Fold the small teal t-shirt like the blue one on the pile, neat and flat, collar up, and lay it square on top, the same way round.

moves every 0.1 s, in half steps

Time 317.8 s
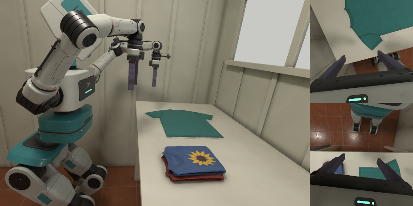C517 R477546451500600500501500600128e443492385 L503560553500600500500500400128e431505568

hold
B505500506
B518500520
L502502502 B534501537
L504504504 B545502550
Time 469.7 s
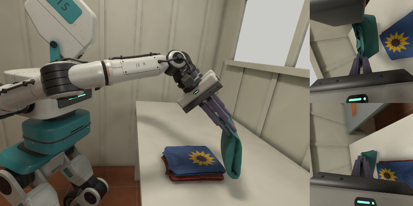C517 R563554362571567478436574519007e446524352 L573554395571567479436575520009e483526469

hold
hold
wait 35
R502500506500496500500 L498500508500496500500
R506500512500492500500 L496500516500492500500
R508500516500490500500 L496500518500490500500
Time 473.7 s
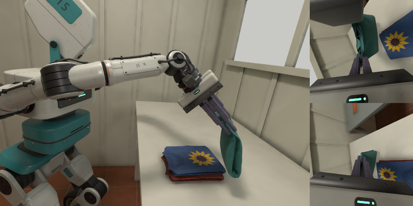C517 R564554364572567481435574517007e446524352 L572554397572567482436575517009e484525471

R508500516500488500500 L496500520500488500500
R508502516502488500500 L496500520500488500500
R510502516502488500500 L494500520500488502500
R510500520500488500500 L494502522500488502500
R510500520500486498500 L494502522500488500500
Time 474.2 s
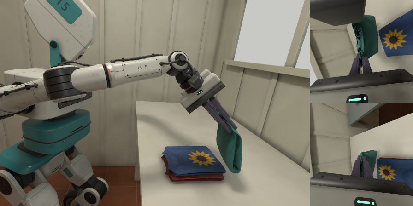C517 R566554369574567489434574509007e447526353 L571555402574567490434574509009e484524472

R510502520500486498500 L494502522500486500500
R510504520500486500500 L494502522500486500500
R512504526500486500500 L492504524500486500500
R514504526500486498500 L494504528500484500500
R514506528500484498500 L494506528500484500500
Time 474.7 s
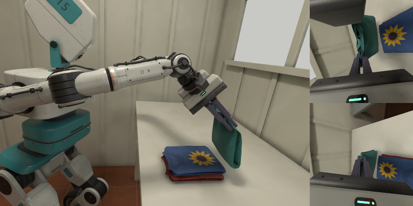C517 R570556375575566500434575500007e449529354 L569556409575566500434575500009e484523474

R514508528500484500500 L492508528500484500500
R514508526500484500500 L492510526500484500500
R510510524500484498500 L494510522502484498500
R506512514500486498500 L492512514502484498500
R504514510500488498500 L492516508500488500500
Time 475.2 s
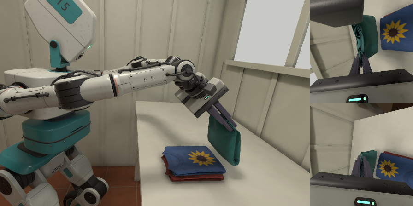C517 R572558381575565510435576491007e451532357 L567559414575565511435576491009e484523474

R500518504500492498500 L492520504500494500500e500500500
R496524500 L494524500e500500506
R492526498500500498500 L492524498500500498500
R490528498 L492528498
R486528498502500498500e486504464 L488526498500500498500
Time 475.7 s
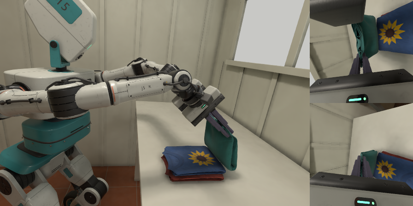C517 R571564382576564512437577489007e450536351 L565564414575565512436576490009e484524475

R482526498502500496500 L484524498500500496500
R476520496500500496500 L476524498500498496500
R472522494500500496500 L472524496502498496500
R470522494 L470522494502500496500
R468522496500498496500 L468522494500500496500
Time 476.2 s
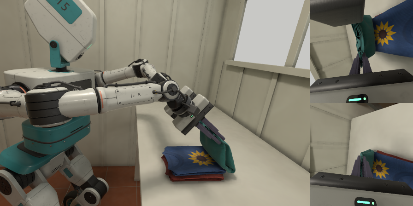C517 R564571380578561512440579490007e444537339 L558571413578561513440579490009e485525477

R470522496502498496500 L470522496500500496500
R472524496502500496500 L472522496500500496500
R474522496500500496500 L474522498502500496500
R474522496500500496500 L474522498502500496500
R474522496500500496500 L476522496500500496500
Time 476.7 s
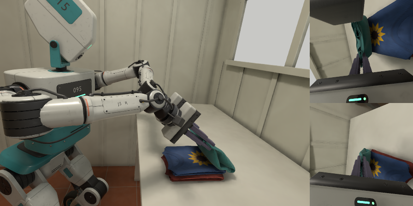C517 R556578379581557513444582491007e439539330 L551577412581557513444582491009e486527477

R476522496500500496500 L476522496500498496500
R476522496500500496500 L476524496500500496500e498500490
R476524496502500496500 L476524496502500496500
R478524496502498494500 L476522496502500496500
R478526498500498494500 L478524496500500494500
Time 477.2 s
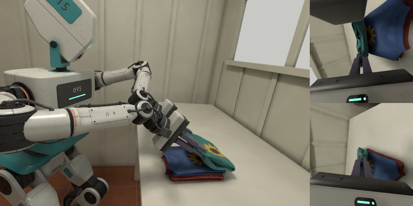C517 R550584378584553514448585491007e434543324 L544584411583553514447585492009e486528475

R478524498500500496500e486514484 L478526496500500494500
R480522496500500496500e484512484 L480522496502500496500
R482522496502500496500e484516484 L480520496502500496500
R482520496502500496500 L482520498500500496500
R482516498500500494500 L482518498500500496500
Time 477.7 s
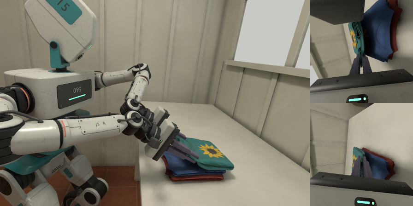C517 R544590377586549514451587492007e430548319 L539590410586549514451587492009e486531472

R482516498 L482516498500500496500
R484516498500500496500 L484516496500500496500
R486514498502500496500 L486514498502498496500
R486514496502500496500 L486514498502498496500
R486512498 L486512498500500496500
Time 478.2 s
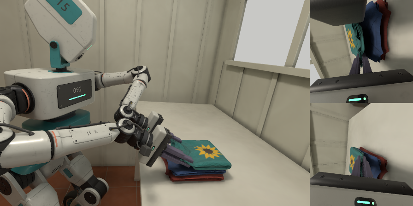C517 R540594376588546514455589493007e426553316 L535594410588546515455589493009e485533469

hold
L498502500
hold
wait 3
R498502500500500498500 L498500500
R494504500 L494502500
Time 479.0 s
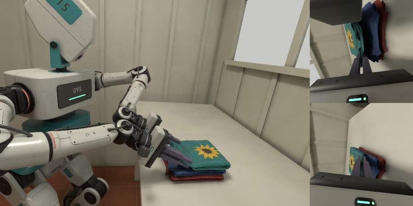C517 R539594376588545515455589493007e425554316 L534594410588545514455589493009e485534468

R492504498500500498500 L492504498500500498500
R492504498 L492504498
R492504498500500498500 L492502500502500498500
R494504498 L494502500
R496502500500500498500
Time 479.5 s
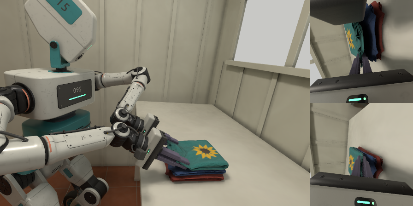C517 R537596376589544514457590493007e424556314 L532595409589544514457590493009e485535467

hold
R500500500
L498500500
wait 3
R500496500500500500514 L500496500500500500513
R500490500500500500534 L500492500500500500533
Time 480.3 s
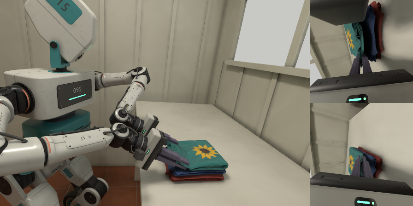C517 R537596376589543514457590493007e424556314 L532595409589544515457590493009e485535467

R500488500 L500490500
R502490500 L500492500
R502494500500500502500 L498504500
R500500500 L500500500
L500498500498500500500
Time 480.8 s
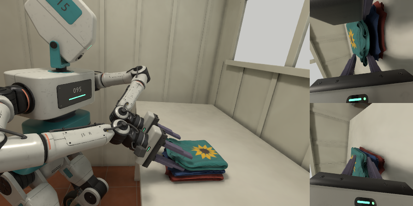C517 R537593376589544514456590493042e424555314 L532593409589544515457590493042e485533467

hold
R498498500 L498500498500500500500
R494498500 L494500498
R490500498 L490500498
R488500498 L488500498
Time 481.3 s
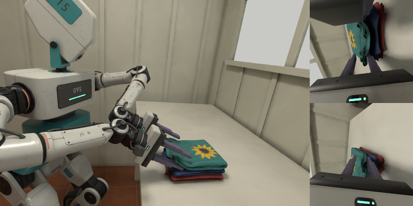C517 R536593376589544514456590493041e423554314 L531593409589544514457590493042e485533467

R486500496 L486502498
R484500496 L482502498e496494492
R480500496 L480502496
R480500496 L478500496
R478502496 L478502496
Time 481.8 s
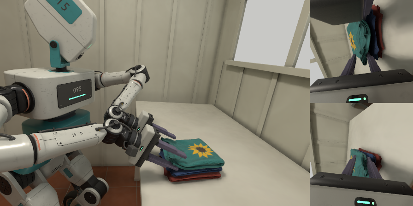C517 R532593375589544514457590493041e419555312 L526593408589543514457590493042e484533465

R476502498 L476502498
R476500498 L474500496e492490488
R476500496 L476500496e490486486
R476500496 L478500496e490488486
R478502496 L476500496e488486486
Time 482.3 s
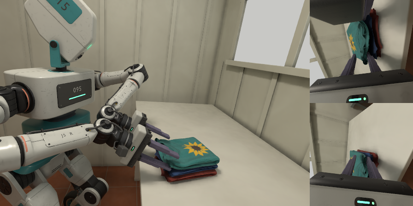C517 R525593374589544514457590493041e415555309 L519593407589543514457590493042e482531461

R478500498 L476500496e488486486
R478500496 L478500496e488484486
R480500496 L480500498e488486486
R482500496 L482500498500500502500e488486490
R484498498498500502500 L484500498e492492492
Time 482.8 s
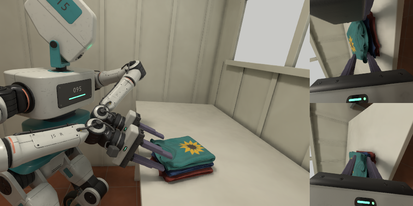C517 R519593373589544514456590493041e410555307 L514593406589544514457590493042e478527458

R484496498 L484498496500500502500e496494496
R484496498500500502500 L484496498500500504500e496496496
R484496496500500504500 L484494498e496494498
R484494498 L484492498498500502500e494490496
R486494498500500502500 L486494498498500502500e490486494
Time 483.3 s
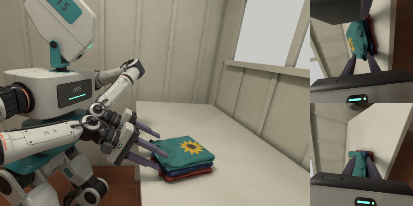C517 R515591372588546514455589492041e407553306 L510592406588546514455589493042e477525457

R492498498500500502500 L492496498500500502500
hold
hold
L500500500
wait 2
R494500500500500500496 L496500498
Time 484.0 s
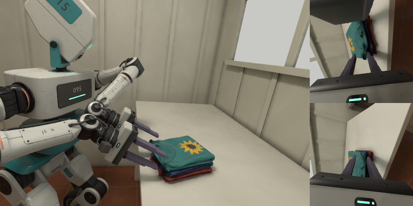C517 R513591372587547514454588492041e407553305 L508591405587547514454588492042e476524456

R490500500 L492500498
R486504500 L488500498
R486508500 L486502498
R488510498500500500496 L484502498
R490512498 L484500496
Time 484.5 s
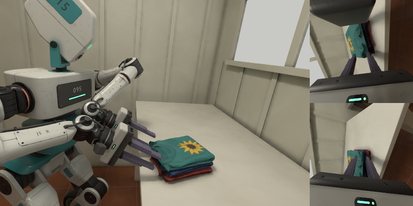C517 R510593372587547514454588492034e404554304 L504591405587547514454588492042e475524455

R494516500500500500496 L482500496e488492488
R496520502 L482500496e484486486
R496524502500500500496 L482500498e484486486
R498526502 L482500498e484486488
R500530502500500500496 L484502496
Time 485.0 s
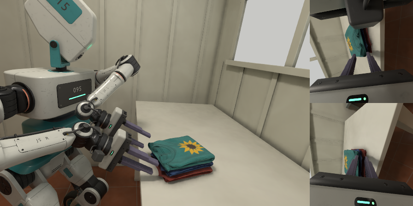C517 R509599372587547514454588492021e404557304 L499591404587547514454588493042e472521451

R500530500 L488500496
R500526500500500500496 L488500498
R500520500 L490500498
R498512500500500500496
hold
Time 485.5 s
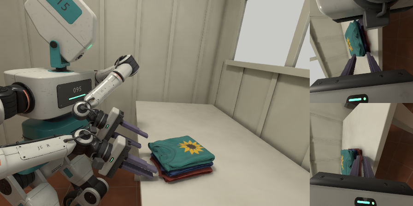C517 R509604372587547514454588492014e404560305 L497591403587547514454588492042e471521450

R500500500500500502496
hold
R500500500500500500497
hold
R500500500500500500497
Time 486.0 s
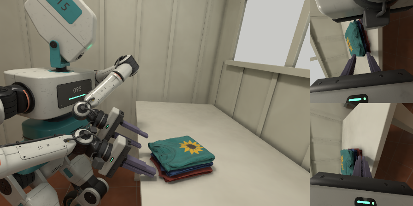C517 R509604372587547514453588492000e404560305 L497591403587547514454588492042e471521450

L500500500500500500496
L498504500
L498510500
L498512498500500500496
R500502500 L498512498e506518496
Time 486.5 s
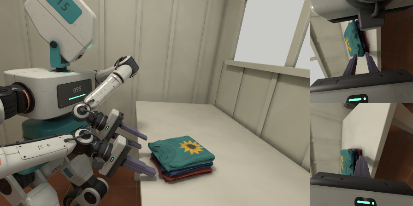C517 R509604372587547514453588492000e404560305 L497593403587547514454588492034e471522449

L498514498500500500496e508520496
L498514498
L498514498500500500496
R502502500 L498516498e506522496
L500518498500500500496
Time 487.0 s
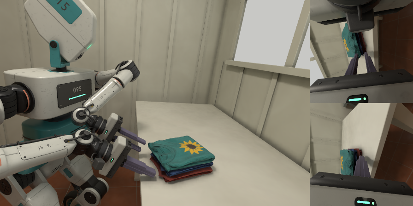C517 R509605372587547514453588492000e404560305 L496597403587547514454588492026e472527448

L500516498
R500500500 L500516498500500500496e504516496
R502502500 L500516500e508520500
L502518500500500500496e508522500
L502520500e504516498
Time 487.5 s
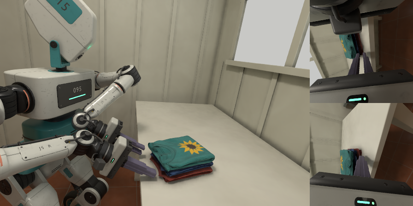C517 R509605372587547514453588492000e405561305 L497602402587547514454588492014e474532447

R502500500 L504520500500500500496
R502500500502500498500 L504516500
R504500500 L506512500500500500497
R504500500 L508506500
R506500502 L512502500500500500497
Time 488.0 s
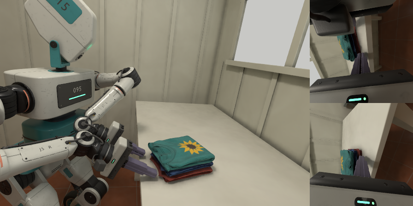C517 R510605373587546515454589493000e405561305 L498605402587547514454588492000e474534447

R506500502 L514500502
R508500502 L514500504
R508498502e510494504 L514500504
R508498502e510492504 L514500502
R508500500 L516500504
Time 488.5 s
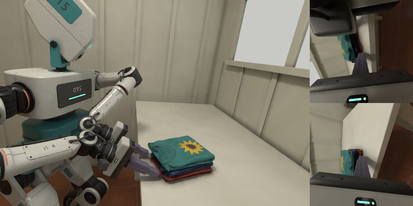C517 R512605373587547515454589493000e407560306 L502605403587547514454588492000e475534448

R510500500 L516500504
R510502500 L514502504
R510502500 L514500502
R510502500 L516500502
R510500502 L516500504
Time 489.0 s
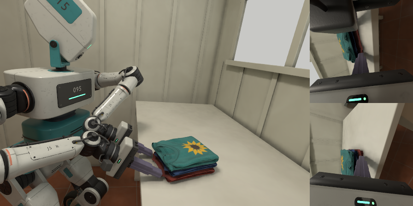C517 R515605373587546515454589493000e409560306 L506605404587547514454588492000e477534451

R510500502 L516500504
R510500500 L516500504
R510500500 L516500504
R510500502 L514502504
R510500502 L514502504
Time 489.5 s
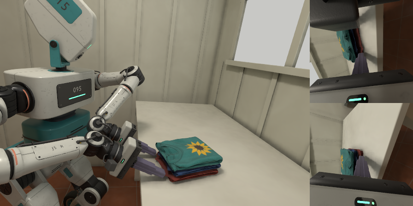C517 R518605373587546515454589493000e411560307 L510605405587547514454588492000e478533453

R508500500 L516502504
R508500500 L516502504
R510500500 L514502504
R510500500 L512502504
R508500502 L514502504
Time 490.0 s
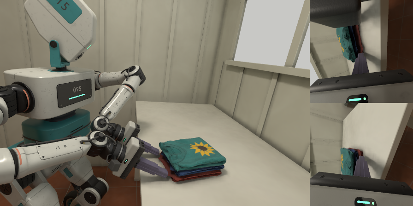C517 R520605374587546515454589493000e412560308 L513605406587547514454588492000e479533455

R508500502 L514502504
R508500500 L512502504
R508500500 L510502504
R506502500 L510502502
R506502500 L510502502
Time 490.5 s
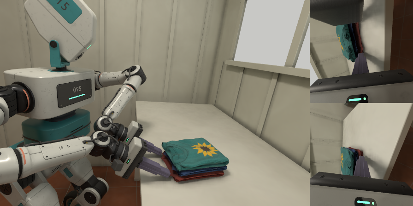C517 R522605374587546514454589493000e414560309 L516605407587547514454588492000e480533456

hold
hold
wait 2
R494500500 L496502500
R486500500 L490502498
R482500498 L484500496
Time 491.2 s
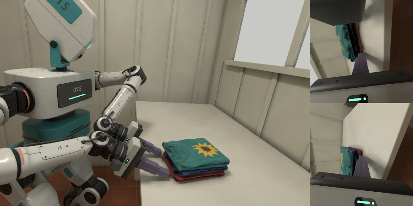C517 R520605374587546515454589493000e413560308 L515605407587547514454588492000e480533456

R482498496 L480498496e492494490
R482498498498500502500 L480498498
R482498498 L480498500
R480498498 L480496498
R480498496 L480496498500500502500
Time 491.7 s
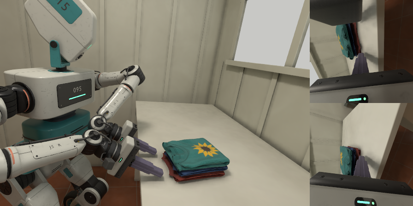C517 R515605373587547514453588492000e409560307 L510605406587547514454588492000e478532454

R482496496 L480496500
R484494496500500502540 L482494502500500502540
R484484496500500506540 L480484500500500504540
R484474494498500508540 L478474502498500504540
R484464494498500508540 L478464506498500504540
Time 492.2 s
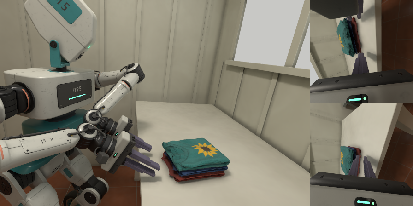C517 R510600372585551514450586492029e406556305 L504600407586550514451587492000e478530454

R486456494498500508540 L480456508500500506540e490454514
R490450494498500508531 L486450508500500506540e480438514
R492450494500500510500e496456500 L490450508500500506540e478438518
R494454494500502512500e502454504 L494456510498500508540e482444524
R498456494498502514500 L498458510498500510527e492456532
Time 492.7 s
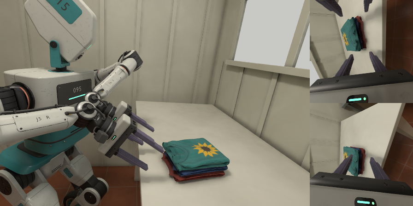C517 R508587370580559512442581491070e404546305 L501587409582555513446583491070e474516459

R500458494498502514500 L498460510498500512500e500470538
R498460496498502514500 L498460512500500512500
R498458496498500514500 L498460512500502510500
R500456496498500514500 L500460514498502510500
R502458496498502514500 L500462514498502510500
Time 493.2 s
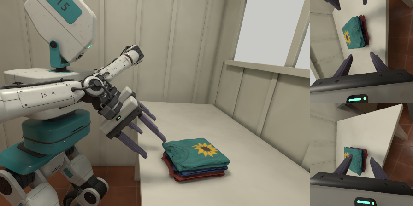C517 R508575369571569511431572490070e407536307 L500576412576564511437577491070e474509470

R502460496498502514500 L500462514498500510500
R502462496498502512500 L500464514500500510500
R504462496498502512500 L500466516500500510500
R506462496498500512500 L500466516498500508500
R506464496498500510500 L500468514498502508500
